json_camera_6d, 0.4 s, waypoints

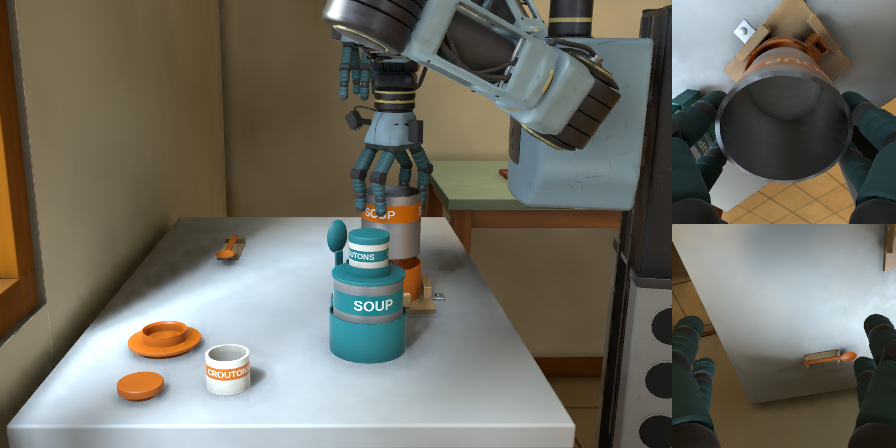R 45 -249 1350, 0 97 25, -20 25 -95, 112, tips 19 -66 131, 19 66 131, -19 66 131, -19 -66 131. L 84 -36 1089, -1 97 26, 70 -18 69, 77, tips 19 47 131, 19 -47 131, -19 -46 131, -19 46 131. Base. Camera 396, 0 -97 -25
{"right": {"position": [0.045, -0.249, 1.350], "rotation": [0.979, 0.052, -0.198, -0.205, 0.246, -0.947], "gripper": 0.112, "thumb": [0.019, -0.066, 0.131], "index": [0.019, 0.066, 0.131], "middle": [-0.019, 0.066, 0.131], "ring": [-0.019, -0.066, 0.131]}, "left": {"position": [0.084, -0.036, 1.089], "rotation": [-0.716, -0.184, 0.674, 0.698, -0.178, 0.693], "gripper": 0.077, "thumb": [0.019, 0.047, 0.131], "index": [0.019, -0.047, 0.131], "middle": [-0.019, -0.046, 0.131], "ring": [-0.019, 0.046, 0.131]}, "base": [0.000, 0.000, 0.000]}

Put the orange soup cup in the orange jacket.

{"right": {"position": [0.045, -0.249, 1.351], "rotation": [0.979, 0.053, -0.198, -0.205, 0.247, -0.947], "gripper": 0.112, "thumb": [0.019, -0.066, 0.131], "index": [0.019, 0.066, 0.131], "middle": [-0.019, 0.066, 0.131], "ring": [-0.019, -0.066, 0.131]}, "left": {"position": [0.082, -0.014, 1.094], "rotation": [-0.716, -0.184, 0.673, 0.698, -0.178, 0.693], "gripper": 0.062, "thumb": [0.019, 0.028, 0.130], "index": [0.019, -0.019, 0.129], "middle": [-0.019, -0.018, 0.128], "ring": [-0.019, 0.021, 0.129]}, "base": [0.000, 0.000, 0.000]}
